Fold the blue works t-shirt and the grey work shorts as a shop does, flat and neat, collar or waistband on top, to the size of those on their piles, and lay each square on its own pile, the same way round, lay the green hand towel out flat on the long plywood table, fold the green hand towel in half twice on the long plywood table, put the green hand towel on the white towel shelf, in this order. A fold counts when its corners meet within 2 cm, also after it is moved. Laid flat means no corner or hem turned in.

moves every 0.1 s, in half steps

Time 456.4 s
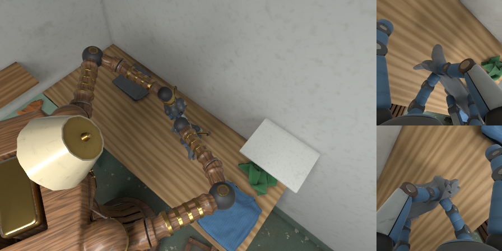C561 R528845418533593516428535441003t500489674i615500677m502511672r384500677e544756313 L505845464532593515573465559001t500509675i615500677m498489673r384500677e387753488

R518498493502508496500 L529496504504508495500
R511500494502506496500 L516498503503504497500
Rm498473479 L506498501
R501500494 L500498500501500498500
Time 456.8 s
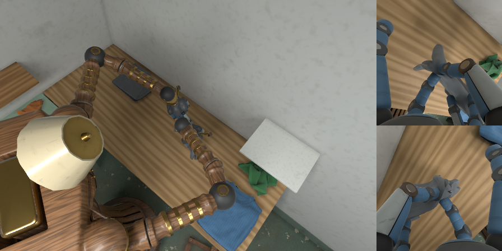C561 R530845418535592516426537444003t500488674i615500677m502511672r384500677e544756312 L509845465534593515574464557001t500509675i615500677m498489673r384500677e390754488

R501500494500500500500
hold
hold
hold
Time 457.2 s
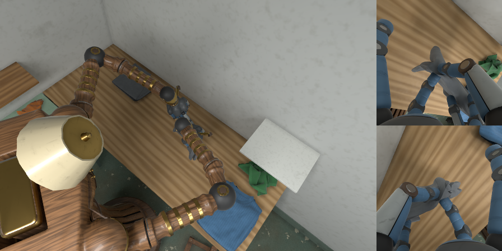C561 R530845418535593516426537444003t500488674i615500677m502511672r384500677e544756312 L509845465534593515574463557001t500509675i615500677m497489673r384500677e389754488

hold
hold
L498498499 B500500501
B502503507
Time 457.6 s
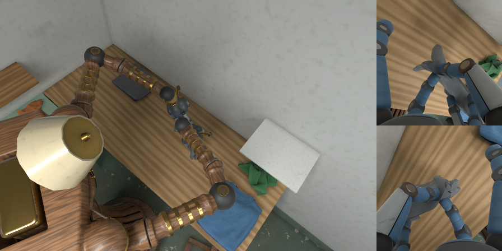C561 R530845418535592516426537443003t500488674i615500677m502511672r384500677e544756312 L509845465534593516574463557001t500509675i615500677m497489673r384500677e389754488

B506508518
B510513530
B513517540
B515521549
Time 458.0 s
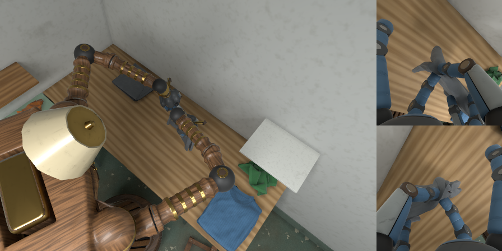C561 R520845439533593520432537436003t500488674i615500677m502511672r384500677e545756331 L494845483532593519568463564001t500509675i615500677m498489673r384500677e376754493

B517525557
B519528564
B521530570
B522531574
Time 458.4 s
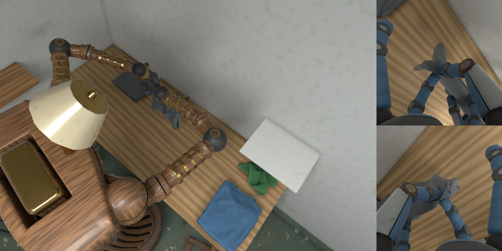C561 R494845477528593526447537424003t500488674i615500677m501511672r384500677e540756374 L459845515528593525553463576001t500509675i615500677m498489673r384500677e343754500

B522532576
B522533576
B522533575
B521531572
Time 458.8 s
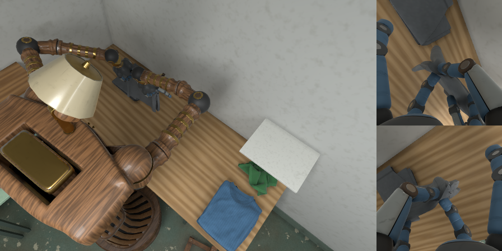C561 R455845512521593531466537413003t500488674i615500677m500511672r384500677e524756423 L412845541521593531534463587001t500509675i615500677m498489673r384500677e302754499

B519529567
B517526561
B516522553
B514518544
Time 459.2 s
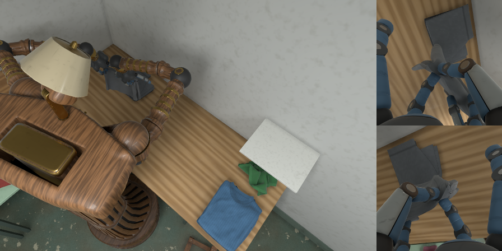C561 R420845532516592535482537409003t500488674i615500677m500511672r384500677e503756459 L372845553516593534518463591001t500509675i615500677m498489673r384500677e270754492

B511514535
B507510524
B504505512
hold
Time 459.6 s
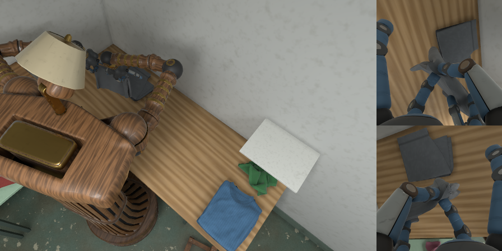C561 R407845538514593535488537408003t500488674i615500677m500511672r384500677e492756473 L358845556514593535512463592001t500509675i615500677m498489673r384500677e258754487

hold
hold
hold
hold
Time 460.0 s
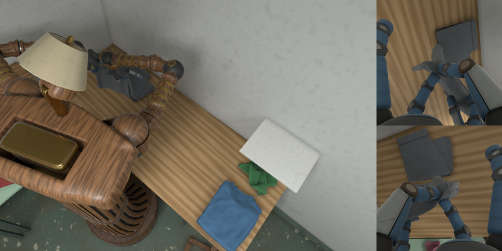C561 R408845537513592536488537408003t500488674i615500677m500511672r384500677e492756473 L360845555513593535512463592001t500509675i615500677m498489673r384500677e258754487

hold
hold
hold
hold
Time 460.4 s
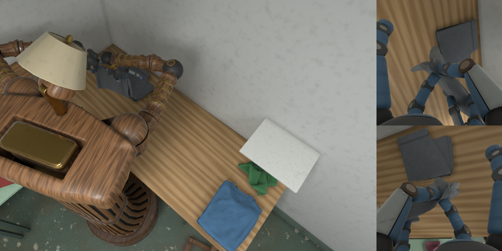C561 R407845538513592536488537408003t500488674i615500677m500511672r384500677e492756473 L359845556513593535512463592001t500509675i615500677m498489673r384500677e258754487

R502498496
hold
hold
hold
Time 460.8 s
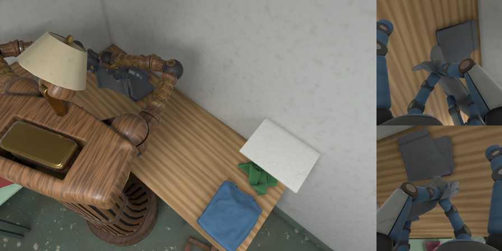C561 R407845538513593536488537408003t500488674i615500677m500511672r384500677e492756473 L359845556513593535512463592001t500509675i615500677m498489673r384500677e258754487

L502498496
hold
hold
hold
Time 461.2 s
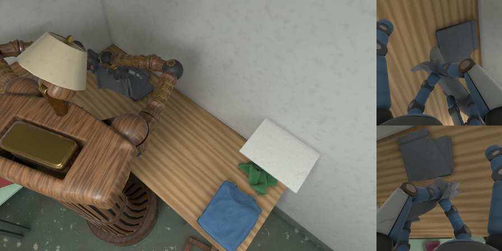C561 R407845538513593535488537408003t500488674i615500677m500511672r384500677e492756473 L359845556513593535512463592001t500509675i615500677m498489673r384500677e258754488

hold
hold
hold
hold
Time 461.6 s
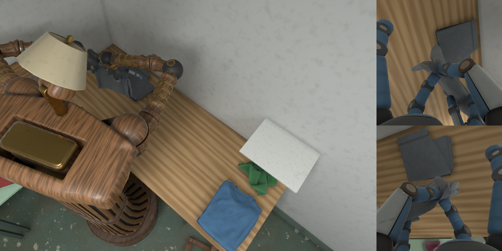C561 R407845538513593535488537408003t500488674i615500677m500511672r384500677e492756473 L359845556513593535512463592001t500509675i615500677m498489673r384500677e258754487

hold
hold
hold
hold
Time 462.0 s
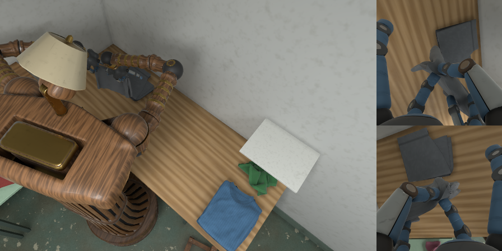C561 R407845538513593535488537408003t500488674i615500677m500511672r384500677e492756473 L359845556513593535512463592001t500509675i615500677m498489673r384500677e258754487

hold
hold
hold
hold
